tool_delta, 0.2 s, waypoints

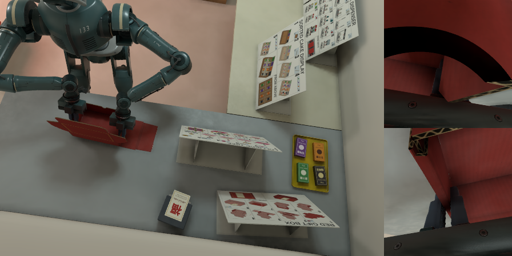R -459 1257 488, -10 85 -51, 98 0 -20, 9. L -238 1293 428, -11 82 -56, 98 1 -19, 2. Base. Camera 1313, 7 93 35, 100 -8 0

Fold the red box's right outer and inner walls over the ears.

R500500500500500499496 L505501504499500501498 B500500500
